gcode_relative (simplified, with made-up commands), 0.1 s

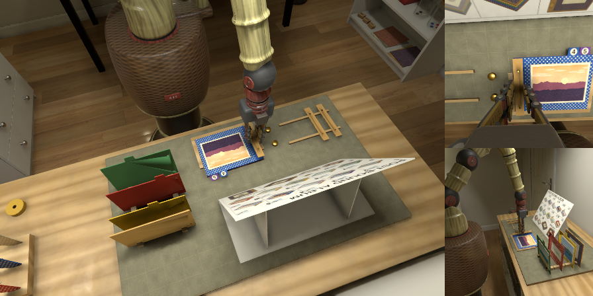R 469 227 52, 0 0 -100, 4 -100 0, 21. Base. Camera 943 12 831, -51 11 -85, 28 96 -4

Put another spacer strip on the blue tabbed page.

G91 G1 X0.0 Y0.0 Z-2.2 A0.0 B0.0 C0.0 S0.0
